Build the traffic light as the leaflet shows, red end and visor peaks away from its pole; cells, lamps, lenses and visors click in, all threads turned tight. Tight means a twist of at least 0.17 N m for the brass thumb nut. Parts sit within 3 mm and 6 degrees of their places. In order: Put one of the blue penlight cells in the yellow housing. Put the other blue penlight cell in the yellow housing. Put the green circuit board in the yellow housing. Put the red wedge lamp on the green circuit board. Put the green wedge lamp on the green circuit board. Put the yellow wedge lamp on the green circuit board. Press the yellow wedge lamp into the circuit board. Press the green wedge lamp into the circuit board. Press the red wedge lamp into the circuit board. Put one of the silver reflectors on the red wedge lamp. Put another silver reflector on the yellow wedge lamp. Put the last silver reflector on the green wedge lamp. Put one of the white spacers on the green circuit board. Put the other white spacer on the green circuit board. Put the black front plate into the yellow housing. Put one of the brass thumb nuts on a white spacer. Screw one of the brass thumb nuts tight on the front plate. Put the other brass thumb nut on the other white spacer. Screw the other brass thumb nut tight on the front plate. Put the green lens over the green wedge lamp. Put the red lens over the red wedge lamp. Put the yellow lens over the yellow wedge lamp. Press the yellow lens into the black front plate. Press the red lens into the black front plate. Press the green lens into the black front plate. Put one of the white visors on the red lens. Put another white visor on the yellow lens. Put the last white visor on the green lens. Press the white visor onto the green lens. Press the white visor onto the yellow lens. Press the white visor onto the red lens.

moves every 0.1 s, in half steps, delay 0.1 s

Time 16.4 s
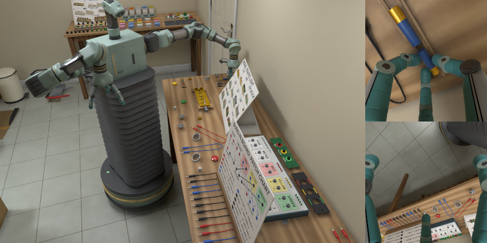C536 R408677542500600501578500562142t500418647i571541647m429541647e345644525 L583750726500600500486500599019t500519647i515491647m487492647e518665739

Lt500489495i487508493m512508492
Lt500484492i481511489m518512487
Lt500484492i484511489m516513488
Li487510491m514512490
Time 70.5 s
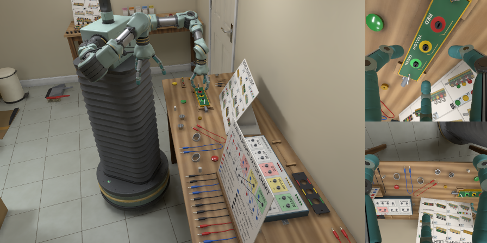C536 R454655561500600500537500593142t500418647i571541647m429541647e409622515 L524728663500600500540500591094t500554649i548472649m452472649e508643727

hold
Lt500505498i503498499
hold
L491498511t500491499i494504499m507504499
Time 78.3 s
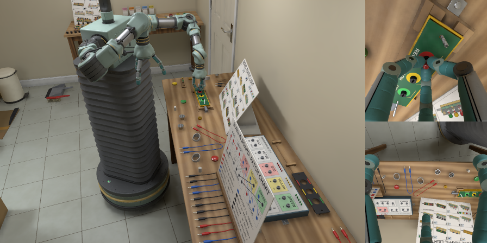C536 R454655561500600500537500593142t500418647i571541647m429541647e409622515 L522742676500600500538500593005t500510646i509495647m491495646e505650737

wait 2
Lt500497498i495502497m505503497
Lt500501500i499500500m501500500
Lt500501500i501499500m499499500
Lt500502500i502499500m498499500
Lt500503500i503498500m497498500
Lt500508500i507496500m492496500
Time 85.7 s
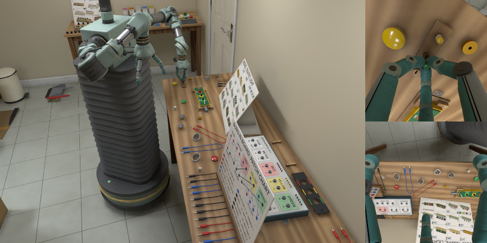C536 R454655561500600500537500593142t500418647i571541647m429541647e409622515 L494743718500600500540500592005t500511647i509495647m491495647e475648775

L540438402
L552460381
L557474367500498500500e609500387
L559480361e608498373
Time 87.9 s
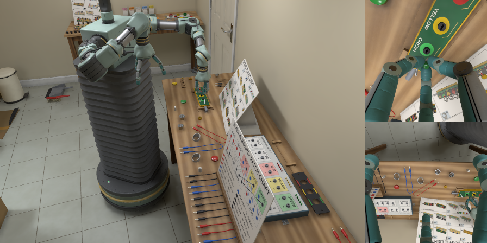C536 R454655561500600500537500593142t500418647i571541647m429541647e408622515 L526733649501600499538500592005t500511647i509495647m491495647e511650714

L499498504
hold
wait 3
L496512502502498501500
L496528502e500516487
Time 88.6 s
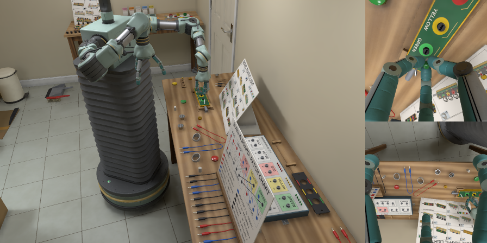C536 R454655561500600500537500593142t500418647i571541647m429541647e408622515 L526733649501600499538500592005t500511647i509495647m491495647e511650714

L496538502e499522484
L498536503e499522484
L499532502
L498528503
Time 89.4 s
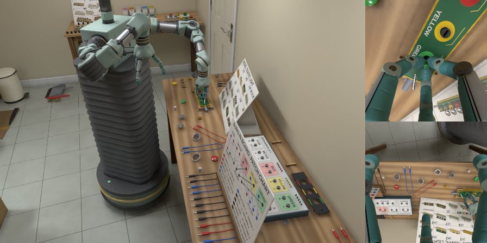C536 R454655561500600500537500593142t500418647i571541647m429541647e408622515 L525742649500600500538500593005t500511647i509495647m491495647e510654713

hold
hold
Lt500496498i495504497m505503498
Lt500499499i498501499m502501499
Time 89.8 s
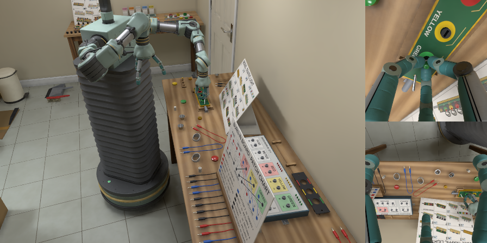C536 R454655561500600500537500593142t500418647i571541647m429541647e408622515 L525742649500600500538500593005t500511647i509495647m491495647e510655712

Lt500501500i501500500m499500500
Lt500502500i502499500m498499500
Lt500503500i503498500m497498500
Lt500504500i504498500m496498500
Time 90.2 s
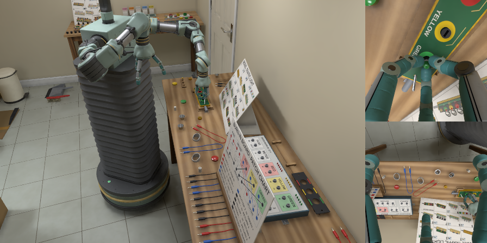C536 R454655561500600500537500593142t500418647i571541647m429541647e408622515 L526742649500600500538500593009t500514647i511494647m489494647e510655712

Lt500508500i508495500m492495500
hold
Li505497499m495497499
hold
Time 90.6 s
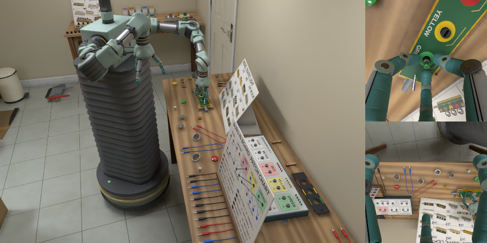C536 R454655561500600500537500593142t500418647i571541647m429541647e408622515 L526742649500600500538500593025t500521647i518490647m482490647e510655712

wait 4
L497494500
L497476500
L496454505
L488432526
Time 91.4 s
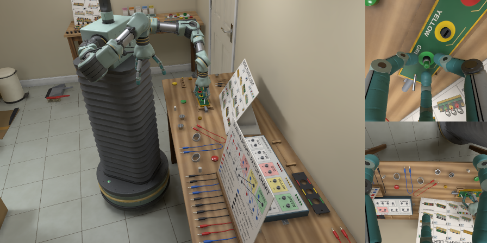C536 R454655561500600500537500593142t500418647i571541647m429541647e408622515 L525741649500600500538500593028t500522647i519489646m481489646e510654712

L477424553
L464440586
L453464613
L447486631
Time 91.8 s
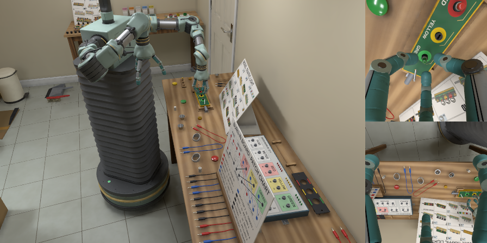C536 R454655561500600501537500593142t500418647i571541647m429541647e408622515 L523732655500600500538500593028t500522647i519489646m481489646e510648720

L442498637
L443502640500502500500e448492624
L441504639e439488625
L441504639
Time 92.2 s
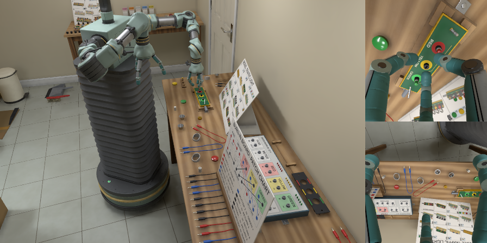C536 R454655561500600500537500593142t500418647i571541647m429541647e408622515 L515730675500600500538500593028t500522647i519489646m481489646e504646740

L441502636
L441502636502502501500
L439502638
L441504639
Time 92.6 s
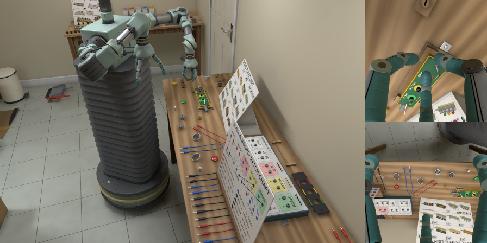C536 R454655561500600500537500593142t500418647i571541647m429541647e409622515 L507731695501600500539500592028t500522647i519489646m481489646e492645759

L442504637
L442506634500502500500
L445510627
L457524598
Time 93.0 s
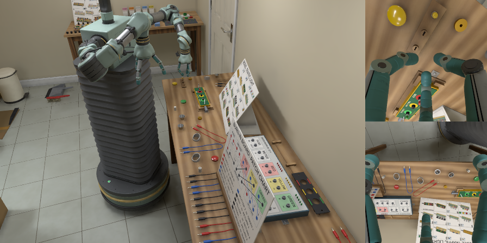C536 R454655561500600500537500593142t500418647i571541647m429541647e409622515 L498732716500600500539500592028t500522647i519489646m481489646e474644776

L471534564
L484530533
L493520512
hold
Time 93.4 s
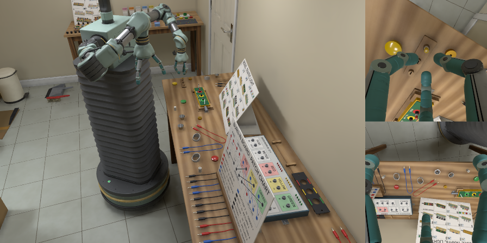C536 R454655562500600500537500593142t500418647i571541647m429541647e409622515 L493736729500600500540500592028t500522647i519489646m481489646e462645783

L497500500
hold
hold
hold
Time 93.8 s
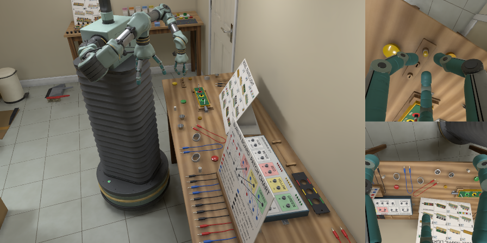C536 R455655561499600500537500593142t500418647i571541647m429541647e409622515 L493738730500600500540500592028t500522647i519489646m481489646e462645783

hold
L500498497
L498498496
L498496496
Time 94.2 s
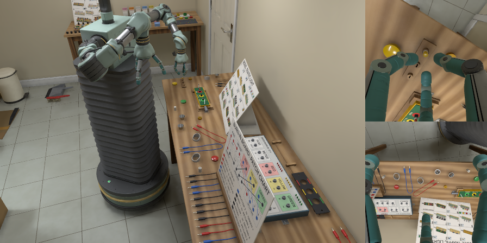C536 R454655561500600500537500593142t500418647i571541647m429541647e409622515 L493738730500600500540500592028t500522647i519489646m481489646e462645783

hold
hold
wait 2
L498510499
L498524499
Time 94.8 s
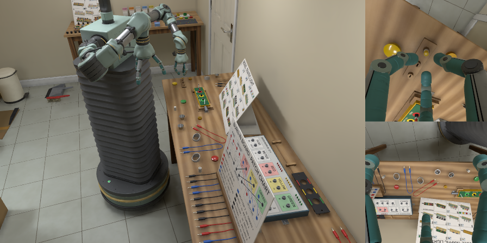C536 R454655561500600500537500593142t500418647i571541647m429541647e409622515 L493737729500600500540500592028t500522647i519489646m481489646e462645783

L498538499
L498544499500502500500
L499542502
L497538500
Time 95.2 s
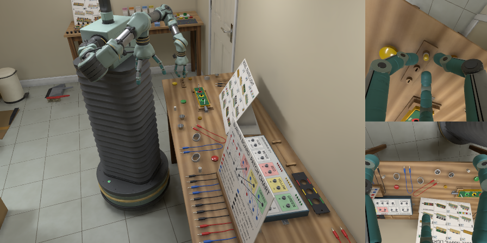C536 R454655561500600500537500593142t500418647i571541647m429541647e409622515 L493743729500600500540500592028t500522647i519489646m481489646e465646782

L497526500
hold
hold
hold
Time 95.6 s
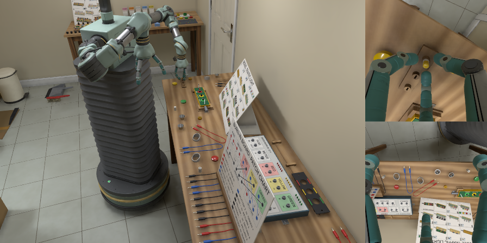C536 R454655561500600500537500593142t500418647i571541647m429541647e409622515 L493747729500600500541500591028t500522647i519489646m481489646e467647780

hold
Lt500495499i497502500m503501500
Lt500494499i496502500m504502500
Li496502500
Lt500496500i496502500m504502500
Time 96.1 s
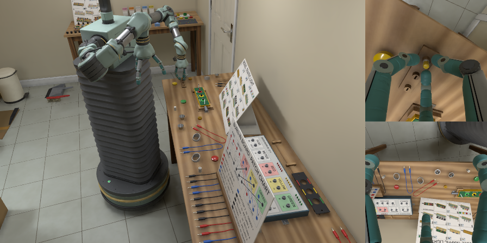C536 R454655561500600500537500593142t500418647i571541647m429541647e409622515 L493748729500600500541500591021t500517646i516490646m484490646e467647780

Lt500496500i496502500m504502500
Lt500496500i496502500m504502500
Lt500496500i496503500m504502500
Lt500496500i496503500m504502500
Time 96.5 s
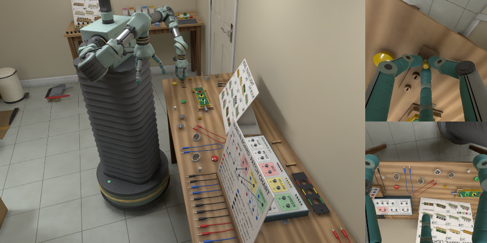C536 R454655561500600500537500593142t500418647i571541647m429541647e409622515 L493748729500600500541500591011t500512646i512493646m488493646e467647780

Lt500496500i496503500m504503500
Lt500501500i500500499m504503500
Lt500498499i497502498m502501499
Lt500495497i493504496m505503496
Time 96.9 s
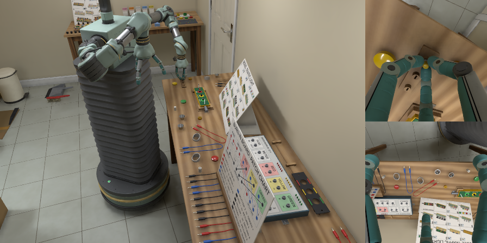C536 R454655561500600500537500593142t500418647i571541647m429541647e409622515 L493747729500600500541500591007t500512647i511494647m491495647e467647780

Lt500493497i492505496m506503496
hold
L497494500
L497476500
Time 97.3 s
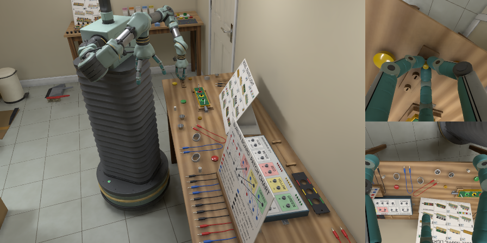C536 R454655561500600500537500593142t500418647i571541647m429541647e409622515 L493748729500600500541500591005t500510646i510494646m491495646e467647780

L500454497
L509430479
L520418455
L534428423
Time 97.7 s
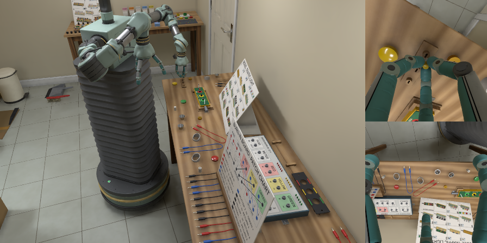C536 R454655561500600500537500593142t500418647i571541647m429541647e409622515 L494741728500600500540500591005t500510646i510494646m491495646e465646781

L545448396500498500500e594492436
L554468377
L558478368
L560482367500498500500
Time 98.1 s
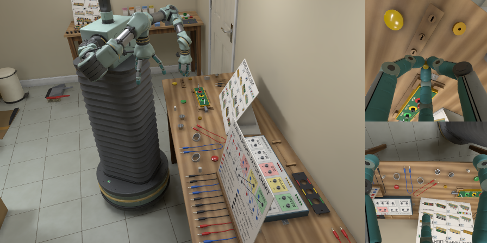C536 R454655561499600500537500593142t500418647i571541647m429541647e409622515 L501733713500600500540500592005t500510646i510494646m491495646e476645775

L558484366
L557484367
L557484367498498499500e589500374
L557484367
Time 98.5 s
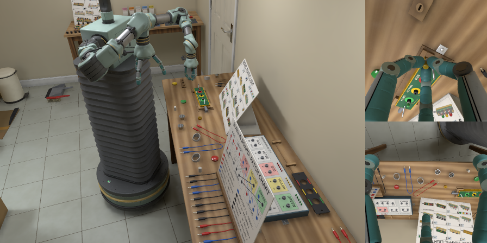C536 R454655561500600500537500593142t500418647i571541647m429541647e409622515 L510731693500600500539500592005t500510646i510494646m491495646e492646758

L560482367
L557484370500498500500
L554490377
L540508405500498500500
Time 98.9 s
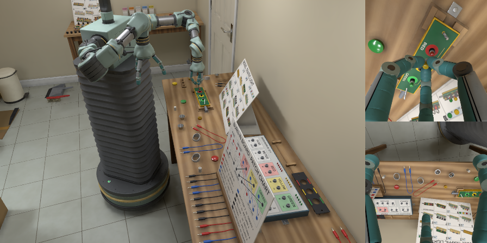C536 R454655561500600500537500593142t500418647i571541647m429541647e409622515 L519729673500600500538500592005t500510646i510494646m491495646e504645740

L526526437
L512526469
L504518488
hold
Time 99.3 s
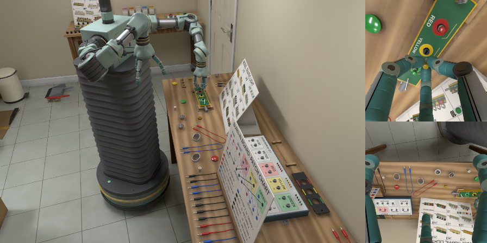C536 R454655561500600500537500593142t500418647i571541647m429541647e409622515 L524733663499600501538500593005t500510646i510494646m491495646e508648727

hold
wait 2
Li494505497m505504497
hold
L498498503
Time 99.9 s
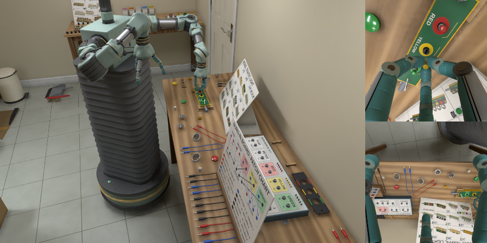C536 R454655561500600500537500593142t500418647i571541647m429541647e408622515 L524733663500600500538500593005t500510646i510494646m491495646e508649727

hold
L498498503
hold
hold
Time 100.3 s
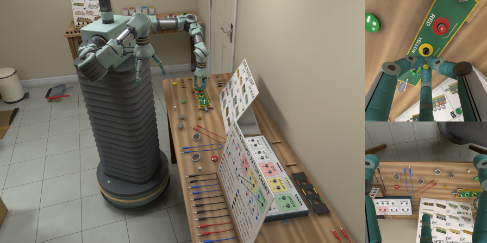C536 R454655561500600500537500593142t500418647i571541647m429541647e408622515 L524733663500600500538500593005t500510646i510495647m491495646e508649727

L498514503
L496528505
L496538505
L498536503
L499532502
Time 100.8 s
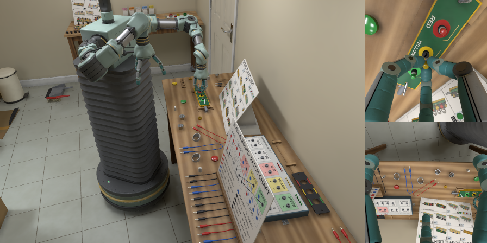C536 R454655561500600500537500593142t500418647i571541647m429541647e409622515 L524737663500600500538500593005t500510646i510495647m491495646e508651727

L499528502
L497518500
L497510500
hold
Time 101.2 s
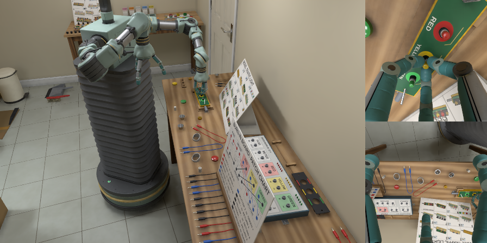C536 R454655561500600500537500593142t500418647i571541647m429541647e409622515 L524741663500600500538500593005t500510646i510495647m491495646e508654726

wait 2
Lt500495498i496503498m504503498
Lt500498499i499501499m502501499
Lt500501500i501500500m499500500
Lt500502500i502499500m498499500
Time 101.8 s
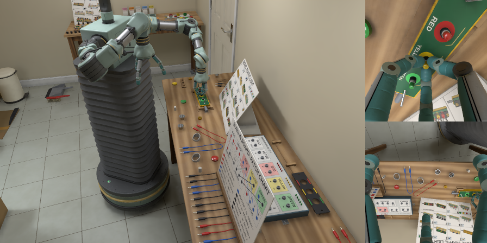C536 R454655561500600500537500593142t500418647i571541647m429541647e409622515 L524742663500600500538500593006t500511647i510494647m491495646e508654726

Lt500503500i503498500m497498500
Lt500504500i504498500m496498500
Lt500508500i507496500m493496500
Li505497500
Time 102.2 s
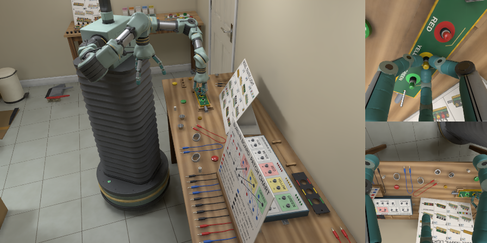C536 R454655561500600500537500593142t500418647i571541647m429541647e409622515 L524742663500600500538500593012t500514647i513493647m488493646e508654726

hold
hold
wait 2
L499494502
L499480502
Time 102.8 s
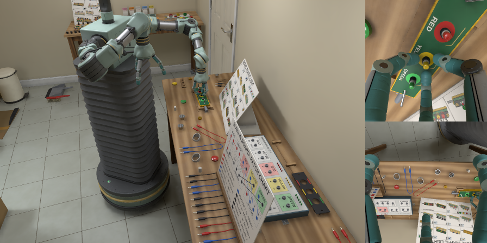C536 R454655561500600500537500593142t500418647i571541647m429541647e408622515 L524742663500600500538500593025t500521647i518490647m482490646e508654726

L499464502
L499450502
L497448500e504464501
L497458500e504472498
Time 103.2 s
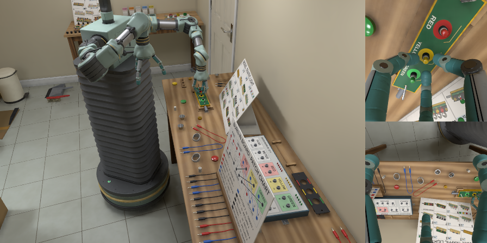C536 R454655561500600500537500593142t500418647i571541647m429541647e409622515 L524737663500600500538500593025t500521647i518490647m482490646e508652726

hold
hold
hold
hold
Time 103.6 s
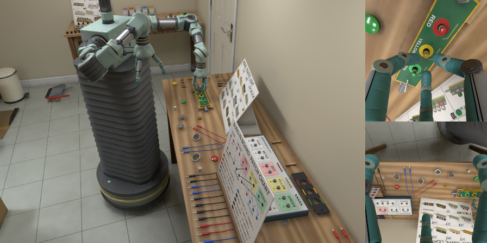C536 R454655561500600500537500593142t500418647i571541647m429541647e408622515 L524734663500600500538500593025t500521647i518490647m482490646e508648727

hold
Lt500495500i495502500m504502500
hold
Lt500495500i495503500m504502500
Lt500495500i495503500m504502500
Lt500495500i495503500m504502500
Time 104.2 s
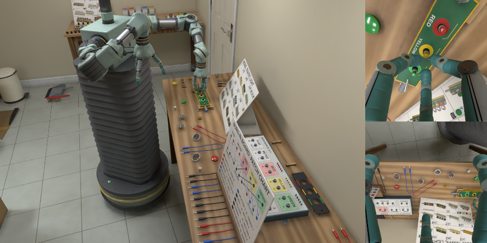C536 R454655561500600500537500593142t500418647i571541647m429541647e408622515 L524734663500600500538500593016t500516647i514492647m485492647e508648727

Lt500495500i495503500m504502500
Lt500495500i495503500m504503500
Lt500495500i495503500m504503500
Lt500495500i495503500m505503500
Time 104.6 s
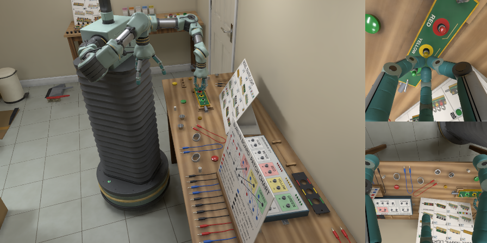C536 R454655561500600500537500593142t500418647i571541647m429541647e408622515 L524734663500600500538500593005t500510647i508495647m490494647e508648727

Lt500496500m505502500
Lt500497499i496503498m502501499
Lt500494497i493505496m506503497
Li493504496
Lt500494497i493505496m506504497
L499504502
L499518502498500499500
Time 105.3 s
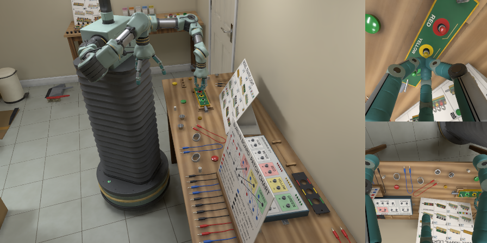C536 R454655561500600500537500593142t500418647i571541647m429541647e408622515 L524734663500600500538500593000t500507647i506496648m493496647e508648727

L499530502m506503497
L499536502i494504496
L499534502t500495497
L499534502
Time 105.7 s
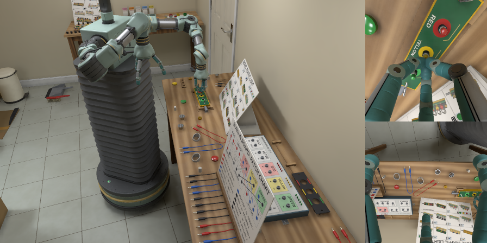C536 R454655561500600500537500593142t500418647i571541647m429541647e408622515 L524737663500600500538500593000t500507647i506496648m493496647e508651727

L499534502
L498540503t500493497i490506495m509505495
L499542504t500493497
hold
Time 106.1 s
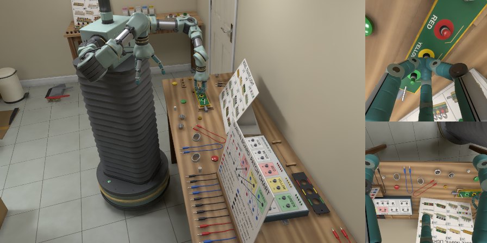C536 R454655561500600500537500593142t500418647i571541647m429541647e409622515 L524740663501600499538500593000t500506647i505497647m493496647e508653726

Lt500492496i490506495
hold
L499530504
L498510506
